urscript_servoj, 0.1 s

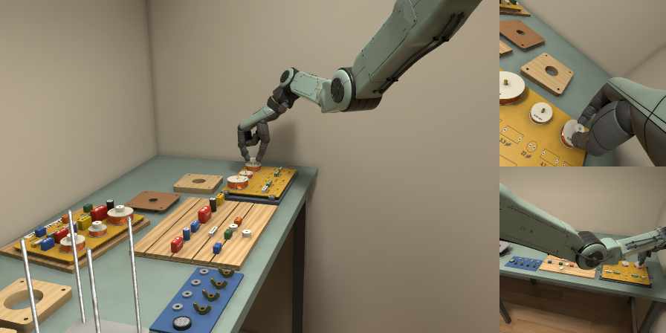R joints 46 45 46 31 -71 -59, 654 -440 69, 0 0 -100, 99 13 0, 5, tips 20 39 149, 21 74 151, 8 53 80, -13 49 72. Torso joints 669. Camera 57 906 503, 39 -87 -30, -91 -41 -1
servoj([0.8082, 0.7918, 0.8090, 0.5426, -1.2343, -1.0263])
rq_move(243)
set_thumb([0.020, 0.039, 0.149])
set_index([0.021, 0.074, 0.151])
set_middle([0.008, 0.053, 0.080])
set_ring([-0.013, 0.049, 0.072])
set_torso([0.669])

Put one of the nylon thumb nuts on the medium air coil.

servoj([0.8077, 0.7897, 0.8037, 0.5436, -1.2276, -1.0300])
rq_move(255)
set_thumb([0.020, 0.045, 0.147])
set_index([0.022, 0.068, 0.149])
